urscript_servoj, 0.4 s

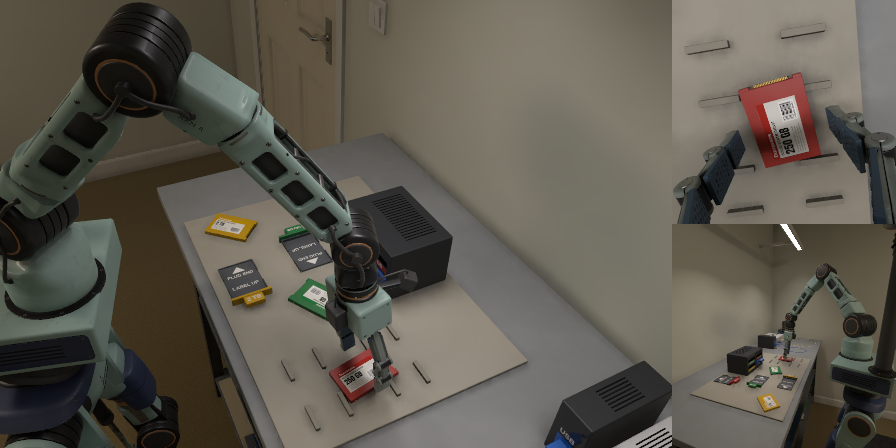R joints 31 38 18 108 -16 31 -26, 509 -132 57, 10 2 -99, 36 -93 2, 90. Torso joints 442. Base. Camera 341 -728 846, 15 77 -62, 98 -19 1
servoj([0.5439, 0.6694, 0.3085, 1.8893, -0.2731, 0.5324, -0.4503])
rq_move(89)
set_torso([0.442])
set_base([0.000, 0.000, 0.0000])

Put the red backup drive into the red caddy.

servoj([0.5186, 0.7130, 0.2865, 1.8884, -0.2921, 0.4911, -0.4365])
rq_move(104)
